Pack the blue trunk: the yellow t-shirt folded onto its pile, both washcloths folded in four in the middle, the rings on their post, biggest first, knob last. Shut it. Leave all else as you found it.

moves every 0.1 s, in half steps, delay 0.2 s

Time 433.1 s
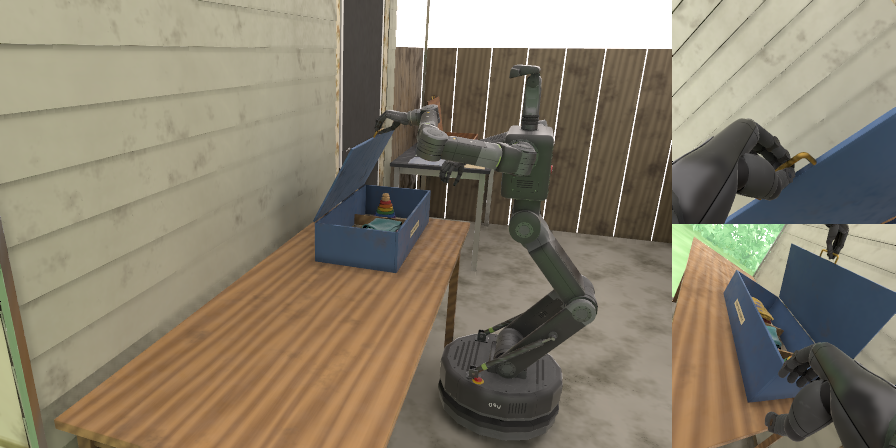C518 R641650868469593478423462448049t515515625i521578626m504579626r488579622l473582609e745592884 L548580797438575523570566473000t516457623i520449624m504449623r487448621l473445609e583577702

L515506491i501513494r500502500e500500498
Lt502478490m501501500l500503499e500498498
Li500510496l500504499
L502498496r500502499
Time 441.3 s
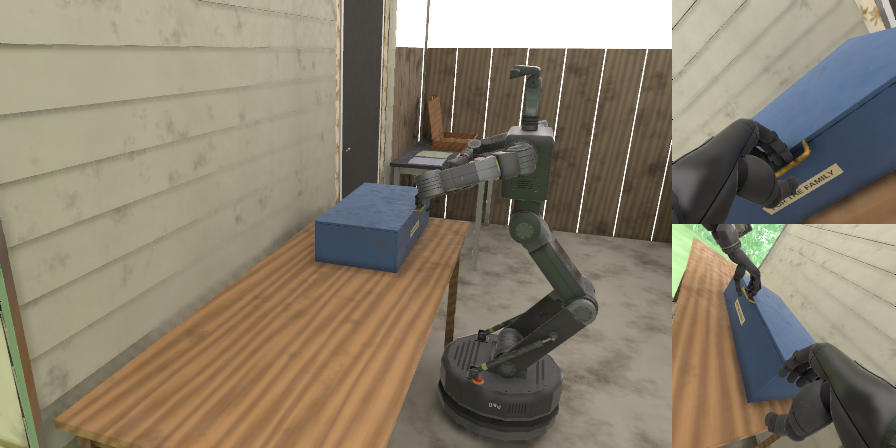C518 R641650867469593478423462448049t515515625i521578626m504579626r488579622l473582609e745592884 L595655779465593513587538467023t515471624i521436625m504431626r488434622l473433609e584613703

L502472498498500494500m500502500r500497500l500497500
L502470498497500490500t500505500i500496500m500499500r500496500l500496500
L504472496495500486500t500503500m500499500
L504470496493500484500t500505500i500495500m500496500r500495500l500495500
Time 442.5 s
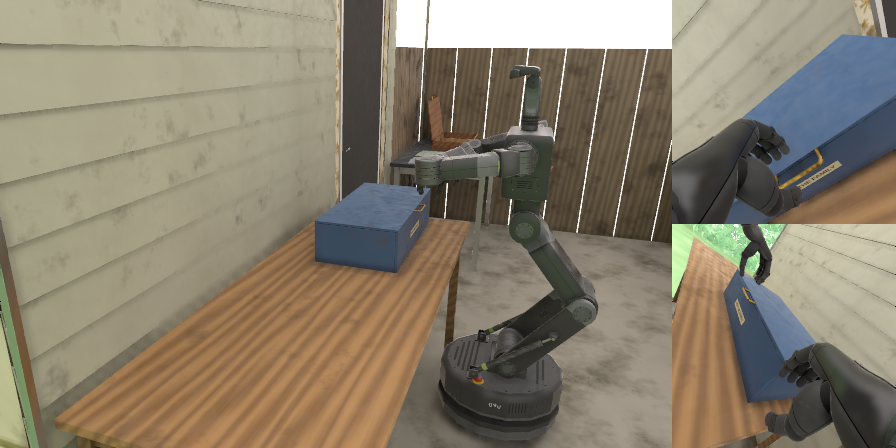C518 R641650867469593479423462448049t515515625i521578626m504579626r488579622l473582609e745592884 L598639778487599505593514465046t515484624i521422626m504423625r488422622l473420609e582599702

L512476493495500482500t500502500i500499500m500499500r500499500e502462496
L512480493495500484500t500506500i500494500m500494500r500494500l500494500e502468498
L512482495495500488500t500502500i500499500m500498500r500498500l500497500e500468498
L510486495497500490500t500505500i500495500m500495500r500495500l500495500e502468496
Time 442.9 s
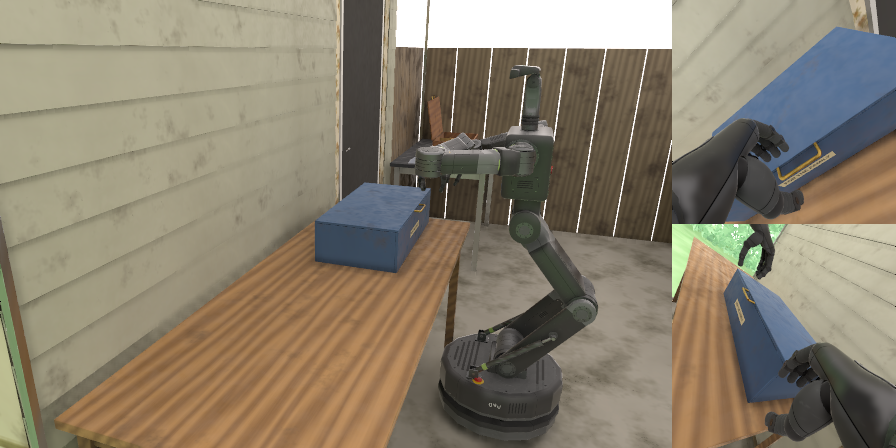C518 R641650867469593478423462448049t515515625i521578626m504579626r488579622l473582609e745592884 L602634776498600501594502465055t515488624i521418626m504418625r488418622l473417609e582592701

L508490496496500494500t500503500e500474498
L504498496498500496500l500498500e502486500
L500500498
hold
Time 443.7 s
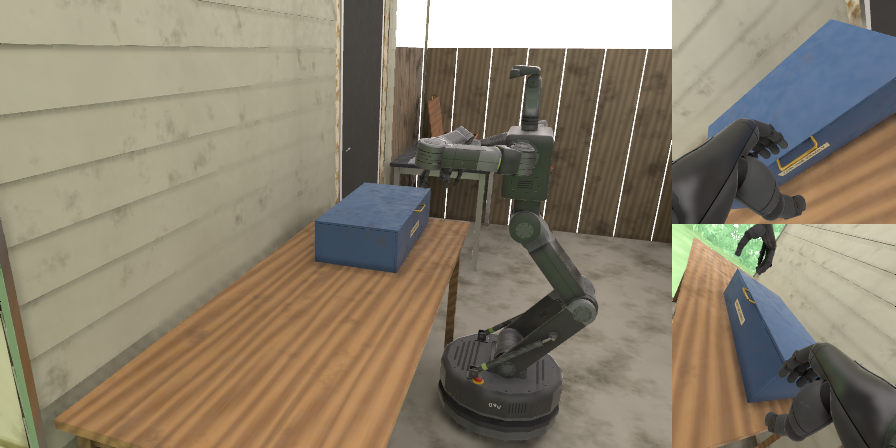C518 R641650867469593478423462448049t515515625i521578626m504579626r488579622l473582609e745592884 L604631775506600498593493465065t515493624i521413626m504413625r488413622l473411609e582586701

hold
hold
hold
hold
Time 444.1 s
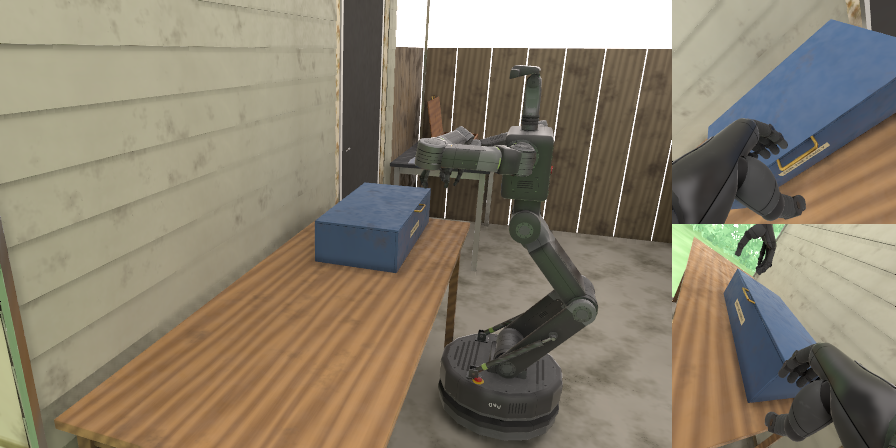C518 R641650867469593478423462448049t515515625i521578626m504579626r488579622l473582609e745592884 L604631775506600498593493465065t515493624i521413626m504413625r488413622l473411609e582586701

hold
hold
hold
hold
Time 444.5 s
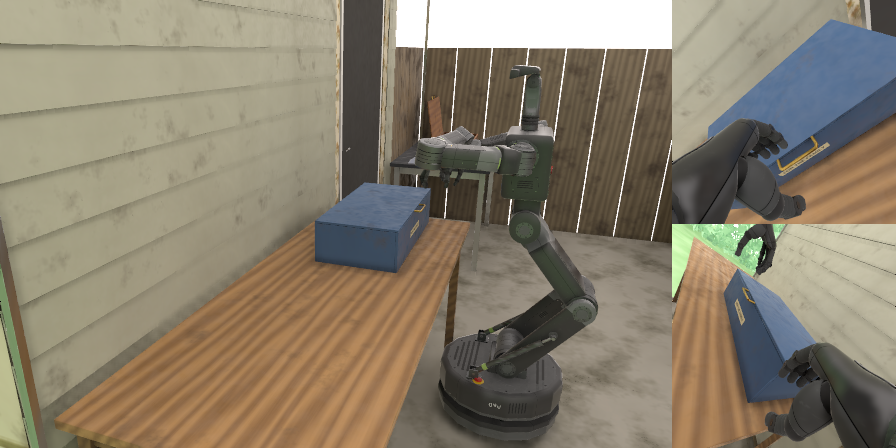C518 R641650867469593478423462448049t515515625i521578626m504579626r488579622l473582609e745592884 L604631775506600498593493465065t515493624i521413626m504413625r488413622l473411609e582586701

done
